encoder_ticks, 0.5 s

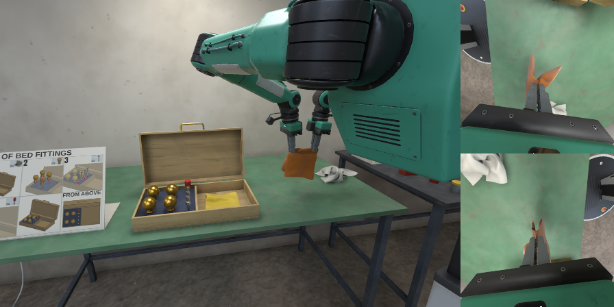R joints 83 46 -100 114 78 -73 -7, 513 -173 212, 3 9 -100, -97 23 -1, 4. L joints 95 8 -114 91 97 -59 -23, 538 -76 214, -2 -13 -99, 97 -22 1, 3. Torso joints 782. Base. Camera -210 522 494, 88 -37 -30, -40 -92 -2
2988,2571,908,3350,2940,1223,1972,4,3125,2137,754,3086,3153,1371,1791,3,782,0,0,2048

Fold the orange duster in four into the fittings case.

2989,2571,908,3350,2941,1222,1972,1,3125,2136,753,3086,3154,1371,1790,5,782,0,0,2048
